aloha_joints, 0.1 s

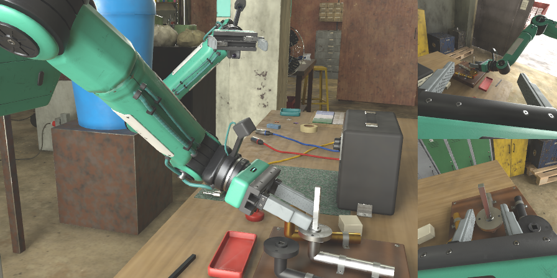R joints 93 4 -131 88 -164 71 -53, 732 12 107, 94 -1 -35, -1 -100 0, 45. L joints 1 41 34 117 -63 76 -42, 474 382 341, 49 -87 -7, -87 -49 4, 110. Torso joints 713. Camera 863 -651 407, -40 88 -26, 91 41 0
[0.015, 0.708, 0.586, 2.051, -1.093, 1.324, -0.729, 1.00, 1.626, 0.069, -2.288, 1.541, -2.860, 1.238, -0.917, 0.41, 0.713]

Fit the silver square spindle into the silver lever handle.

[0.015, 0.708, 0.587, 2.051, -1.093, 1.325, -0.729, 1.00, 1.659, 0.083, -2.277, 1.629, -2.845, 1.294, -0.914, 0.41, 0.713]
